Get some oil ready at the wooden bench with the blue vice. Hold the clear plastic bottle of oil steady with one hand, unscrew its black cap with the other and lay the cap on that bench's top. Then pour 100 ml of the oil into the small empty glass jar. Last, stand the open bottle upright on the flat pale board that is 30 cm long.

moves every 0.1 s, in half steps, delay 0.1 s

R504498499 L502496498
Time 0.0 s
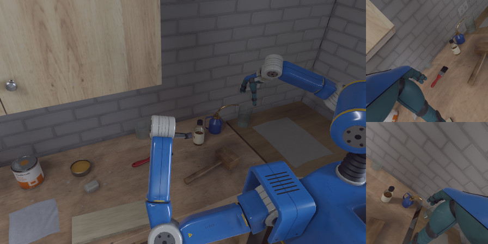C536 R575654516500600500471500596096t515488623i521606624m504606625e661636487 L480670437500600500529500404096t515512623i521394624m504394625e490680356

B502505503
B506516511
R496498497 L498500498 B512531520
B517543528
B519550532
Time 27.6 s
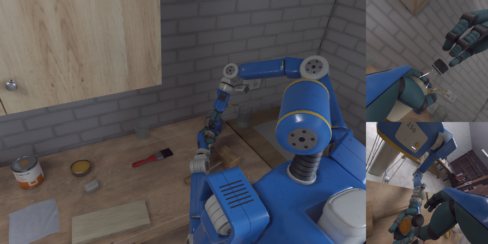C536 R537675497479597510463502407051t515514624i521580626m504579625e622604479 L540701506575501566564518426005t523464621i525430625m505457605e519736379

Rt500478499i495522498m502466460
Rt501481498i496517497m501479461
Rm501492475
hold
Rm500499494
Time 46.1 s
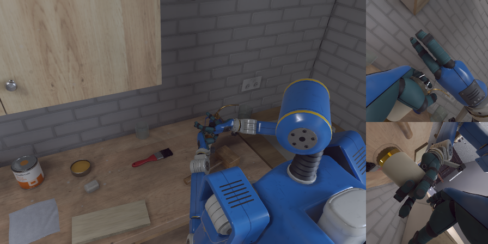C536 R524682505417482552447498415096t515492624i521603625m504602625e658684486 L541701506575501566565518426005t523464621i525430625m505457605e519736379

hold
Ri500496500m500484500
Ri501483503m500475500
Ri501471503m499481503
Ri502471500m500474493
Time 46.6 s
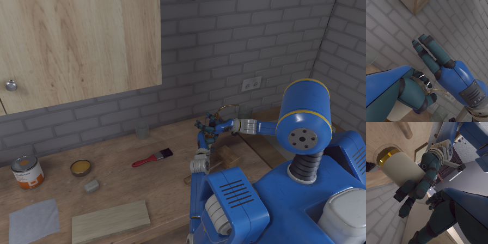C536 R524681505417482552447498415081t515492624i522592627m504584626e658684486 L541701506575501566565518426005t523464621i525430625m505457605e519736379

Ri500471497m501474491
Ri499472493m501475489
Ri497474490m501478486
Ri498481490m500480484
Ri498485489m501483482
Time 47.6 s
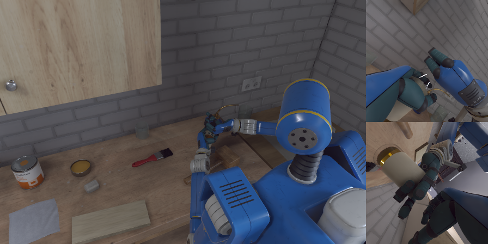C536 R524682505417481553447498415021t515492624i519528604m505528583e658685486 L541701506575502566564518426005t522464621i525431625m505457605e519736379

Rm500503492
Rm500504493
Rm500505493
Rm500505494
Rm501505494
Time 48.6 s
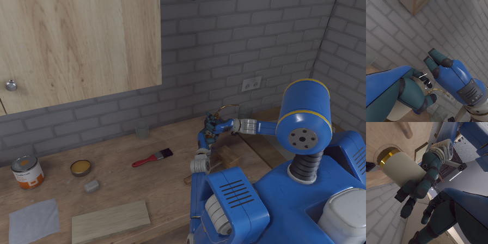C536 R524682506417482552447498415025t515492624i519529605m506535567e658685486 L541700506575501566564519426005t521464621i525431625m505457605e519736379

Rm499506496
R501496492502494500500m499507496
R498496489504484499500e493458517
R496496487507472497500m501507497
R495496485509466495500m502507497
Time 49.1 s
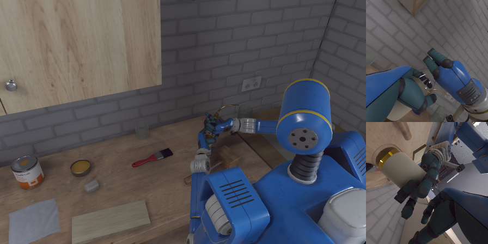C536 R523681505413481546453499412026t515492624i519529605m504536567e657682487 L541700506575501566564519426005t521464622i525431625m505457605e519736379

R495496483509460495500
R497496483509460495500
R499496482509458494500
R499498482509458494500
R501498484509466495500
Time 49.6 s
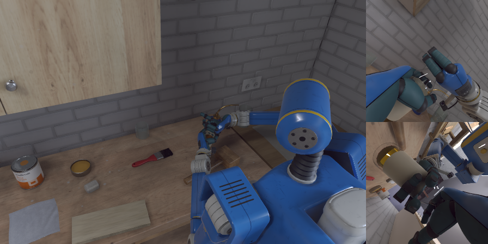C536 R521681501403482515483506402026t515492624i519530605m506536565e650669492 L541700506575501566565519427005t521464622i525431625m505456606e520736379

R502498488505480497500m499506499
Rm498508500
Rm498509501
Rm498510503
R503496494502494498500m500511503
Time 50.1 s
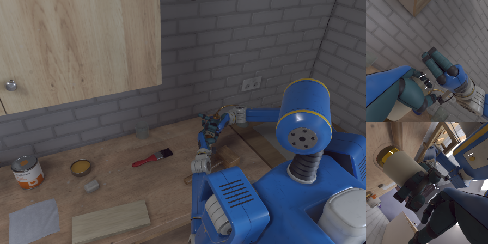C536 R521682499402482505494508400026t515492624i519530605m505536564e645667494 L541700506574501567566519427005t521464622i525431625m505456606e521736379

R502496490507482497500
R502498486509468495500
R501498482509460494500
R503498482509458494500
R505498483511458494500
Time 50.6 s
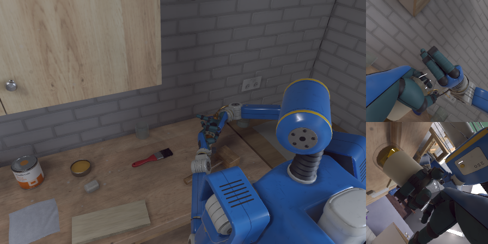C536 R521682496402484485514511402028t515492624i519530606m504539569e638665495 L541700506574501567565519427005t521464622i525431625m505456606e520736379

R507498481511458494500
R507498483511460494500
R506498487509466495500
R506496491507478497500m501501492
hold
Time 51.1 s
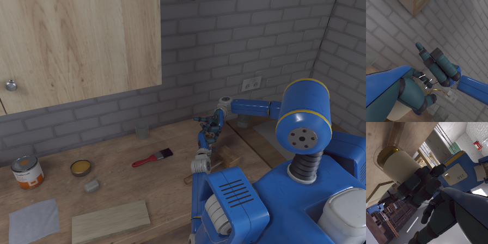C536 R522683492411489456542516411027t515492624i519529605m504539569e623663495 L541701506574502567565519427006t521464622i525431625m505456606e521736379

hold
R507496497502496498500m501504496
Rm501504496
Rm501503496
hold
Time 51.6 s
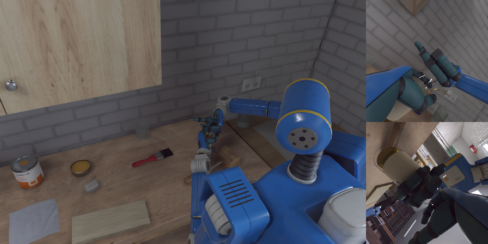C536 R522683491412489453545516412025t515492624i519528604m506536566e621663495 L541700506575502566565519426005t521465622i525431625m505456606e520736379

Ri500501502
R504496499t500499500i501514512m500501508
Rt500498499i503540523m499513537
Rt500497499i504560519m499543556
Rt500497499i503556507m501562546
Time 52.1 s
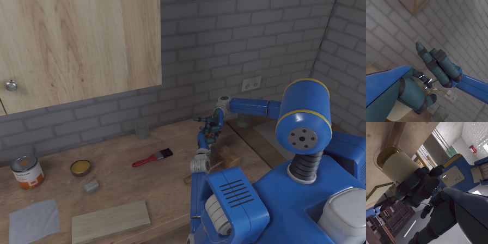C536 R522682492412490453545517412042t515491624i521555624m505539591e621663495 L540701506575502566565518426005t521464622i525431625m505457605e520736379

Ri502538497m501552521
Ri501519496m501532503
Rm500515500
Rm500508500
hold
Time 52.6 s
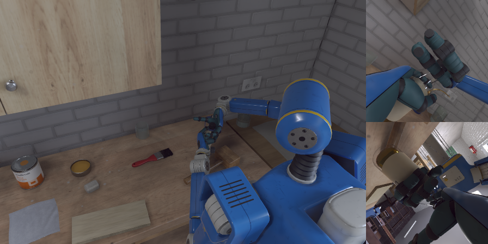C536 R522682492412490453545517412096t515488623i524605625m506604625e621663495 L541701506575501566565518426005t521464622i525431625m505457605e519736379

hold
hold
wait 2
R512498502503506494500t500510502i500494501m500494500e518486503
R523500508504514487500t500517502i500487501m500488500e542474505
R538498513505520481500t500515501m500489500
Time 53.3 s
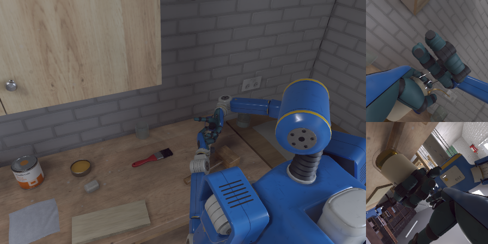C536 R523683492411493455543516411093t515493624i524600626m506603626e622662495 L540701506575501566565518426005t521464622i525431625m505457605e519736379

R543496512506524475500t500510500i500494499m500489500
R535496508505526472500t500509500i500493499m500488500
R524492502503528470500t500511500i500490500m500488500
R517492497501528470500t500510500i500490500m500488500
R515490495501528470500t500502500i500490500m500495500
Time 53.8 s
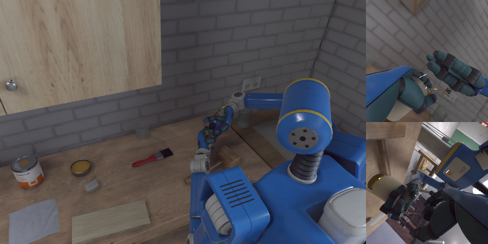C536 R531683496404515476526512404056t515513625i524584626m506583626e639652496 L541701506575501566564518426005t521464622i525431625m505457605e519736379

R515490495501528472500t500502500i500496500m500495500
R515490497501528472500t500499500i500500499m500499500
R515490497501528472500t500508499i500497500m500495499
R515490497499528471500t500502500i500498500m500499500
R513490496499528471500t501510498i500493499m500494498
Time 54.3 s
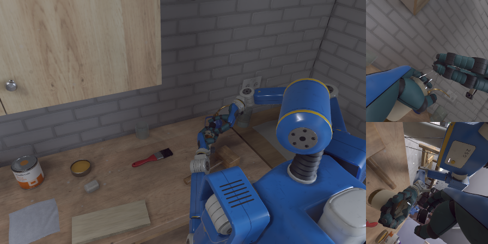C536 R535683496408538499504508400043t515518625i524577625m506576625e649640493 L541701506575501566564518426005t521464622i525431625m505457605e519736379

R511490496497526471500t500499500i500499500m500501500e507442483
R505490495493526470500i500501500
R499488496487524471500
R495488495484524473500
R495488495482524473500t500499500
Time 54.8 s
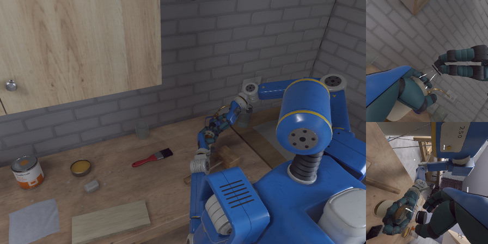C536 R537682497420558514485504401042t515519624i524576625m506576625e650627489 L541701506575501566564518426005t521464622i525431625m505457605e519736379

R497490495482524473500t500499500
R495488495482524473500
R495488495482524473500
R495490495482526473500
R494490497482526473500
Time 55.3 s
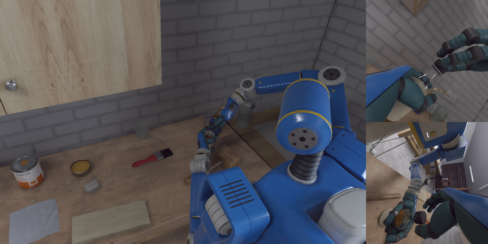C536 R537681497442579518463494407044t515518624i524576625m506577625e645617486 L541701506575501566564518426005t521464622i525431625m505457605e519736379

R494490497482524473500
R494490497484524473500
R496490497484524473500
R494490499484524473500
R494490497482524473500
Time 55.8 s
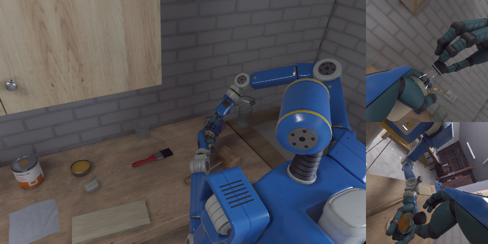C536 R536679497466593516442492419044t515518624i524576625m506577625e636609483 L541701506575501566565518426005t521464622i525431625m505457605e519736379

R496492497486520477500
R498494498489516484500
R498496498494510491500
R500496498
hold
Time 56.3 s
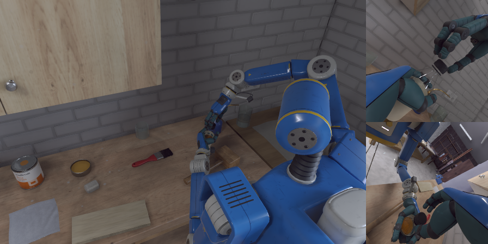C536 R536679496482598509431494428044t515518624i524576625m506577625e629604480 L540701506575501566565518426005t521464622i525431625m505457605e519736379

hold
hold
hold
R501500496507498507500t500494500i500506500m500506500
R503502494514498515500t500482500i500518500m500518500
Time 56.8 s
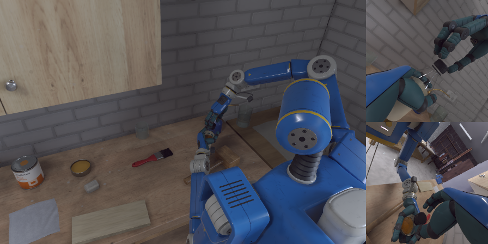C536 R536679497481598510431494428044t515517624i524576625m506577625e629604480 L540701506575501566565518426005t521464622i525431625m505457605e519736379

R505502493521498522500t500472499i500525500m500528500
R507502493526500527500t500477498i500520499
R506504491529500531500
R506506491529498531500i500505499
R505508493527498531500
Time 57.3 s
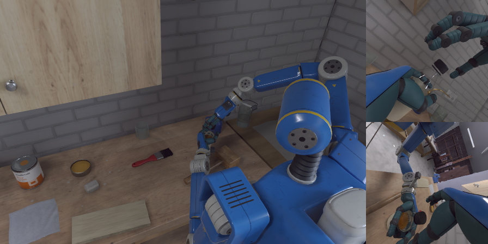C536 R536680496462588528433494426096t515489623i524603625m506605625e639605480 L541701506575501566564518426005t521464622i525431625m505457605e519736379

R505508495527498531500m500501500
R505508495529498531500
R503508492529498531500
R503508492529498531500
R501508494527498531500
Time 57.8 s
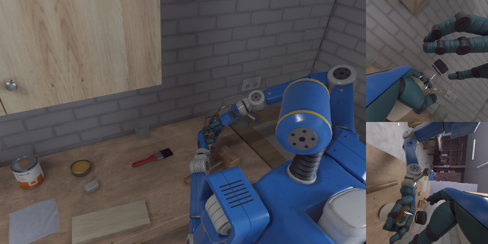C536 R536682496442568545435495424096t515488623i524606624m506606625e652615483 L541701506575501566564518426005t521464622i525431625m505457605e519736379

R496506499527498531500
R491504503527498531500
R489504506527496533500
R489504506525496533500
R489504506525496533500
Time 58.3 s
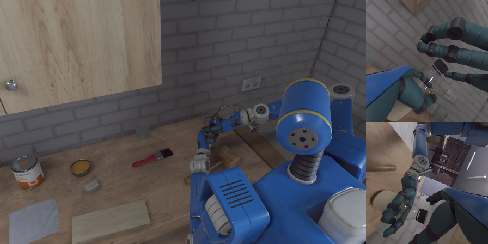C536 R534683497425536556438496421096t515488623i524606624m506606625e662637488 L541701506575501566564518426005t521464622i525431625m505457605e519736379

R489504506527496533500
R487504506527496533500
R484504507526496535500
R476500512525496533500
R470496521521498530500
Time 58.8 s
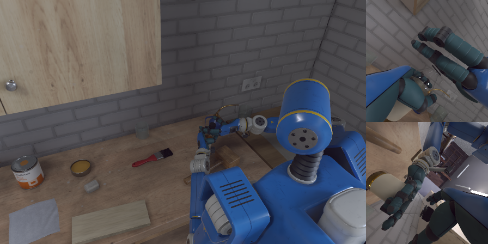C536 R530683500418501557443497418096t515488623i524606624m506606625e665675486 L541701506575501566564518426005t521464622i525431625m505457605e519736379

R465490524516498523500
R468490521511500518500
R478490510506500509500
R492494501503500505500
hold
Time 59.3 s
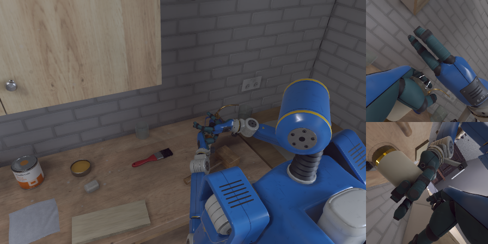C536 R523681505419482556444497417096t515488623i524606624m506606625e655701478 L541701506575501566564518426005t521464622i525431625m505457605e519736379

R501498496
hold
hold
hold
hold
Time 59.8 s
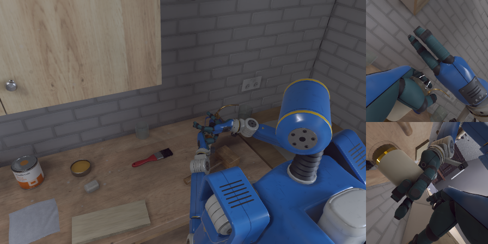C536 R523681505419481556444497417096t515488623i524606624m506606625e654702477 L541701506575501566565518426005t521464622i525431625m505457605e519736379

hold
R501496496
hold
hold
hold
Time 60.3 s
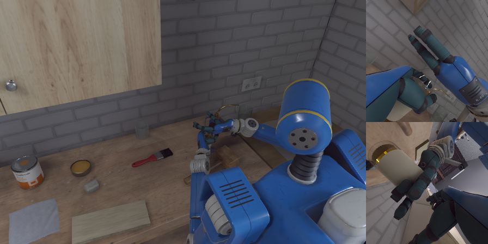C536 R524681505419481556444497417096t515488623i524606624m506606625e654702478 L541701506575501566564518426005t521464622i525431625m505457605e519736379

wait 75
Ri497497500m498484500
Ri498486503m498472500
Ri499471504m498478502
Ri501471502m499473494
Ri501471498m500474491
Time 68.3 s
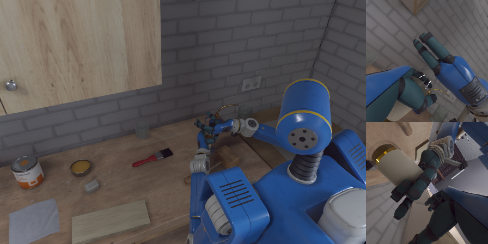C536 R524681505419481556444497417079t515488623i522584628m504581626e654702478 L541701506575501566564518426005t521464622i525431625m505457605e519736379

Ri499472494m501475490
Ri498473491m501478486
Ri497476488m501480484
Ri498484490m500482483
Ri498490491m500486481
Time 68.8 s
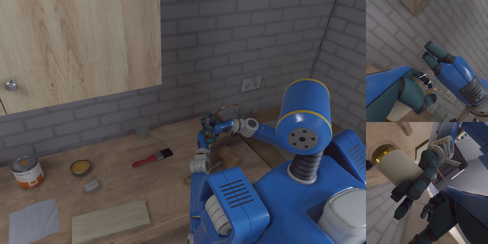C536 R524681505419481556444497417038t515488623i520541616m505541605e654702478 L541701506575501566564518426005t521464622i525431625m505457605e519736379

Ri499494492m501489481
Ri499495492m500494484
Ri500496492m500499488
Ri500497492m500502491
Ri500498492m500503492
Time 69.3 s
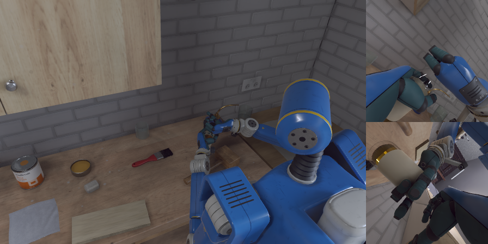C536 R524681505419481556444497417027t515488623i519531603m505529579e654702478 L541701506575501566564518426005t521464622i525431625m505457605e519736379

Ri500499492m500504493
Ri500499492m500505493
Ri500500492m500505494
Ri500500492m501505494
Ri500501492m501505494
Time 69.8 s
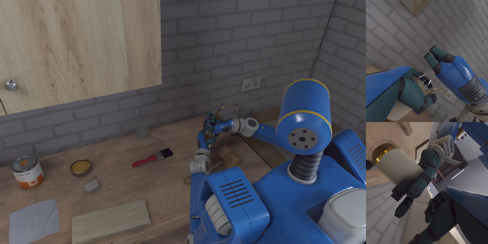C536 R523680505419481555444497417030t515488623i519529589m505535569e654702478 L541701506575501566565518426005t521464622i525431625m505456605e519736379

Ri500501492m501505494
Ri499502492m501505494
Ri500502493m500506495
Rt503520502i501503494m500506497
Rt505533502i501503493m499503499
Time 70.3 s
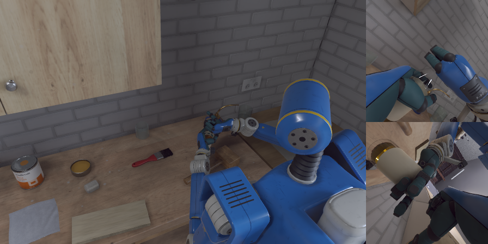C536 R523680505419482555444497417034t515488623i519532576m506543561e654701478 L541701506575501566565518426005t521464622i525431625m505457605e519736379

Rt505545502i501504494m499498503
Rt505546496i500500501m499494505
Rt506547486i500499504m500494505
Rt506543479i500504494m501494505
Rt506537477i500502492m502496504
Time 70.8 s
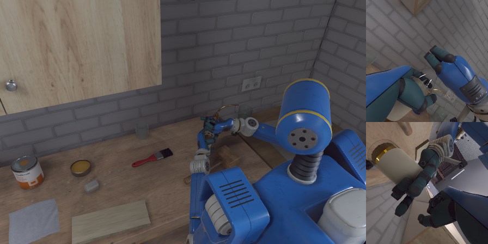C536 R524680505419482555444498417000t522547621i520538573m505539566e654701478 L540701506575500566565518426005t521464622i525431625m505456606e519736379

Rt505529475m502498500
Rt505524476m501502497
Rt505522477m499504496
Rt504521478m499505496
Rm498506496
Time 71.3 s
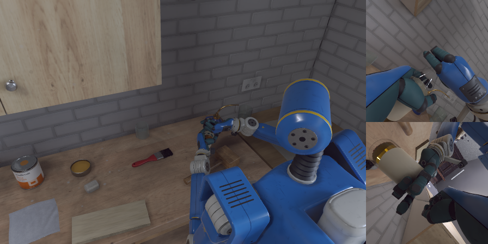C536 R524680506419481555444498417000t524563607i521540571m506539565e654701478 L540701506575500566565519426005t521464622i525431625m505456606e519736379

Rm499506496
R500502490500498500500
R496500487502490498500m500500501
R495500485504478499500m501496502
R493500483505468497500m501496503
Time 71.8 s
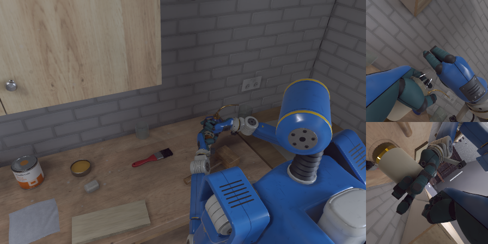C536 R523680505416481551448499415000t524564606i521540571m505544562e654701478 L540701506575500566565519427005t521464622i525431625m505456606e519736378

R493502481507464497500m501496502
R494502479507460497500m501496503
R496502477507458497500
R496500477507458497500
R498500477507462497500m500501500
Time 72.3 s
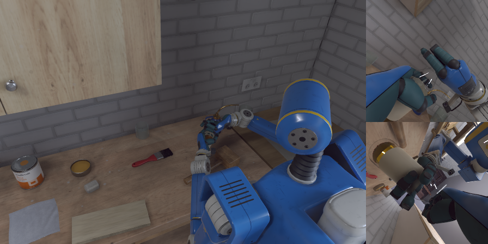C536 R521680501405482525474505404000t524564606i521540570m506538565e646701480 L541701506574500567566519427005t521465622i525431625m505456606e520736378

R499500482505474497500m499503498
hold
hold
hold
hold
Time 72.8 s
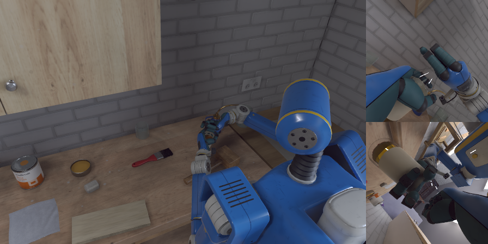C536 R521680499402483508491508401000t524564606i521540570m505540564e641699483 L540701506574500567566519428005t521464622i525431625m505456606e521737378

R502502486504482499500
R501502482507466497500
R502502478507456495500
R502504478507456495500
R502502478509456495500
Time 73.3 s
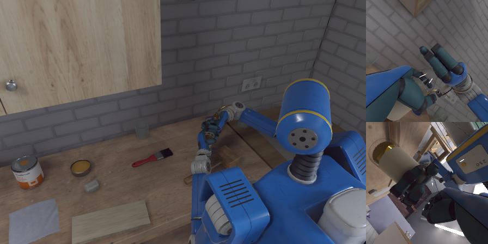C536 R521680496402485486512512401000t524564606i521541571m505541564e635695485 L541701506574500567566519427006t520465622i525431625m505456606e521737378

R504502478509460497500
R505502485505474497500
hold
hold
hold
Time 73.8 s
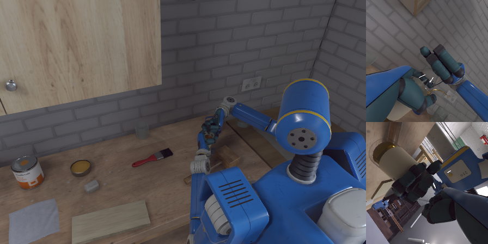C536 R521681492408488464534515407000t524564606i521541571m505541564e624689488 L541701506575500566565519427006t520465622i525431625m505456606e519736379

Rt503510492i500500498
Rt500499500i500501501
Rt500497501i500502501m500501501
Rt500497501i500504502m500502502
Rt499486508i500505517m500504521
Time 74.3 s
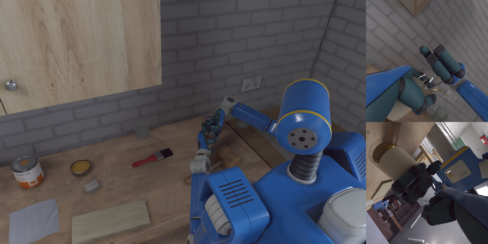C536 R521681492408488464535515407000t524560608i521540573m505541564e624689488 L541701506575500566565519426006t520465622i525431625m505456606e519736379

Rt496466516i502530546m501531552
Rt493441516i503556548m501570553
Rt494449509i502556530m501560535
Rt496466500m501531509
Rt497482496i500512498m500507500
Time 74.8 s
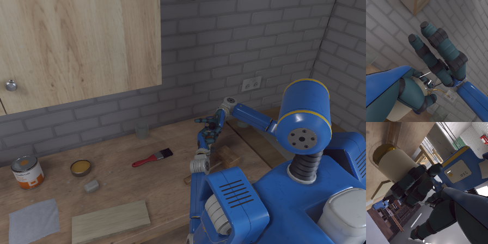C536 R521681492407488464534515407083t518502627i523598626m506602625e625689488 L541701506575501566565518426005t521465622i525431625m505456606e519736379

Rt498490497i500504499m500502500
Ri501503499m500503500
Rt499497499m500502500
Ri500502499
Rt500499500m500501500
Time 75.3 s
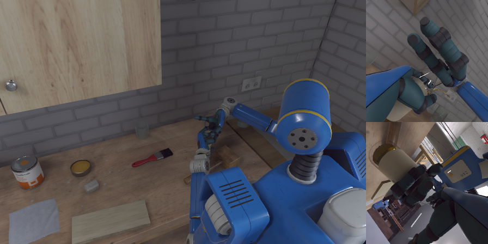C536 R521681492407488464534515407096t515489623i524604625m506605625e625689488 L541701506575501566565518426005t521465622i525431625m505456606e519736379

hold
hold
hold
R512500502503504494500t500508502i501495500m500492500
R525502508505508485500t500511502i501491500m500488500
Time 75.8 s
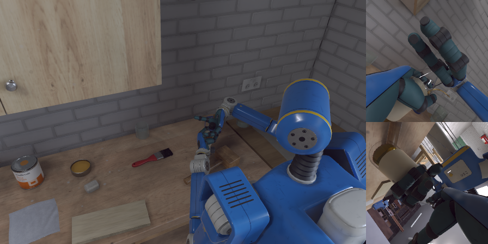C536 R521681492407488464534515407096t515488623i523601626m506606625e625689488 L541701506575501566565518426005t521465622i525431625m505456606e519736379

R538504513506514477500t500513501m500488500
R542502514505518470500t500511500m500488500
R535498506504520468500t500509499i500494499m500488500
R524492500501522470500t500510500i500491500m500488500
R517492495501524470500t500511500i500490500m500489500
